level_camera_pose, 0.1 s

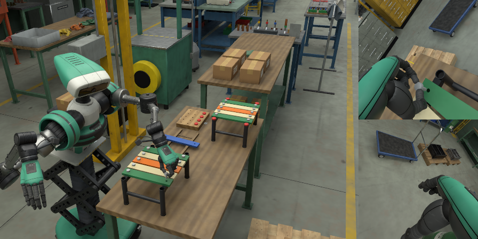R -534 874 1016, 0 100 1, 36 0 -93, 96, tips 15 -12 123, 21 106 124, 4 106 125, -13 107 122, -28 104 102. L -72 984 1269, 0 100 -1, -60 1 80, 5, tips 18 -32 107, 18 -60 108, 7 -45 63, -10 -43 56, -22 -42 51. Base. Camera 1179, -1 48 88, 100 2 0
R367718504500600501536500407096t500500500i500500500m500500500r500500500l500500500 L482746567500600499440501580005t500500500i500500500m500500500r500500500l500500500 B500500500

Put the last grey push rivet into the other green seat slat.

L482748567500600498440502580000t500496498i501507497m500501500
